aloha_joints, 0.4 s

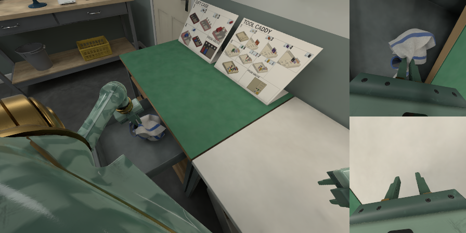R joints 62 55 -70 113 83 -100 -52, 485 -271 876, 28 -6 -96, -64 -75 -14, 40. L joints -7 24 27 120 82 -128 108, 330 424 806, 20 -8 -98, 92 -33 21, 8. Torso joints 320. Base. Head 38 52. Camera 132 46 1349, 48 38 -79, 62 -79 0
[-0.130, 0.413, 0.466, 2.088, 1.439, -2.230, 1.881, 0.07, 1.086, 0.953, -1.215, 1.980, 1.450, -1.740, -0.899, 0.37, 0.320, 0.000, 0.000, 0.000, 0.665, 0.907]

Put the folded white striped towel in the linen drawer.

[-0.205, 0.365, 0.492, 2.053, 1.343, -2.185, 1.772, 0.04, 1.085, 0.952, -1.215, 1.979, 1.448, -1.739, -0.899, 0.37, 0.321, 0.000, 0.000, 0.000, 0.664, 0.907]
